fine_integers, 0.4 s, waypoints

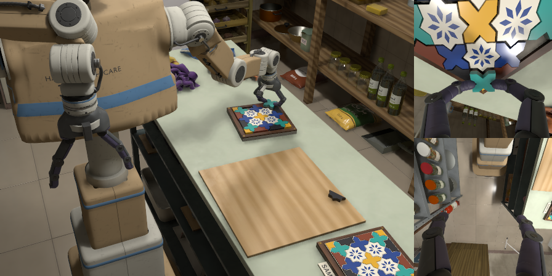R 401 -83 1239, 0 0 -100, 0 100 0, 126, tips 0 -74 146, 0 74 147. L -259 715 836, -15 21 -97, -81 -59 0, 27, tips 0 23 130, 0 -21 131. Base. Camera 1169 -163 1843, -75 32 -58, 39 92 0
40051,-8293,123901,-2,-31398,42,12610,0,-7439,14612,0,7364,14674,-25914,71550,83612,-26780,13575,3458,2673,0,2266,12970,0,-2067,13106,0,0,0

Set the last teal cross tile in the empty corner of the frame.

40054,-8288,123911,-1,-31398,43,12610,0,-7437,14613,0,7361,14675,-25801,71627,83449,-26871,13741,2825,1158,0,2059,12873,0,-1756,12943,63,-14,-1
